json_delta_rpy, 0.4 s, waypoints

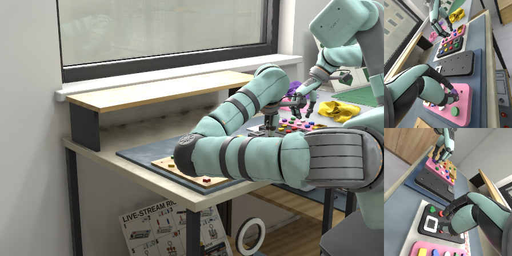R 517 -315 85, 1 2 -100, 49 87 2, 15, tips 12 25 104, 18 53 105, 3 53 106. L 484 -82 71, 1 -1 -100, -61 79 -1, 6, tips 13 -26 105, 14 -50 106, 5 -38 54. Base. Camera -217 1031 479, 64 -72 -28, -75 -66 0

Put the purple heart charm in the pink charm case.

{"right": {"position": {"x": -0.3, "y": 0.6, "z": 0.1}, "grip": 0.20, "thumb": {"thumb_x": -0.2, "thumb_y": 0.0, "thumb_z": 0.0}, "index": {"index_x": 0.0, "index_y": -0.6, "index_z": -0.2}, "middle": {"middle_x": 0.0, "middle_y": 0.0, "middle_z": -0.4}}, "left": {"position": {"x": -6.2, "y": -8.1, "z": -10.0}, "rotation": {"roll": -0.2, "pitch": 0.1, "yaw": -0.1}, "grip": 0.00, "thumb": {"thumb_x": 1.1, "thumb_y": -9.2, "thumb_z": -2.2}, "index": {"index_x": 0.4, "index_y": 8.9, "index_z": -2.6}, "middle": {"middle_x": 0.0, "middle_y": 0.0, "middle_z": -0.1}}, "base": {"forward": -0.2, "left": -1.1, "turn_left": 0.0}}
